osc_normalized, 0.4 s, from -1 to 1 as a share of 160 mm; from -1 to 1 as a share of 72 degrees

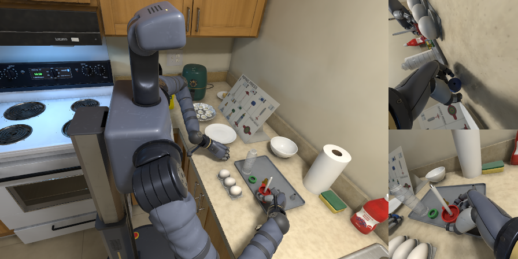R 544 -51 960, -12 82 -56, 99 15 0, 31, tips 15 15 125, 16 77 125, 6 45 63, -10 43 56, -22 42 51. L 451 246 934, 68 52 -52, -49 85 20, 32, tips 15 -14 124, 15 -79 126, 6 -43 74, -10 -39 64, -21 -38 58. Base. Camera 50 -524 1719, 21 77 -61, 98 -20 9

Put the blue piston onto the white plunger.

[0.000, 0.000, 0.000, 0.000, 0.000, 0.000, 0.67, 0.000, 0.000, 0.000, 0.000, 0.000, 0.000, 0.000, 0.000, 0.000, 0.000, 0.000, 0.000, 0.000, 0.000, 0.000, 0.011, 0.010, 0.006, -0.156, 0.216, 0.048, 0.33, 0.000, 0.000, 0.000, 0.000, 0.000, 0.000, 0.000, 0.000, 0.000, 0.001, -0.009, 0.008, -0.002, 0.001, 0.006, 0.000, 0.000, 0.000]
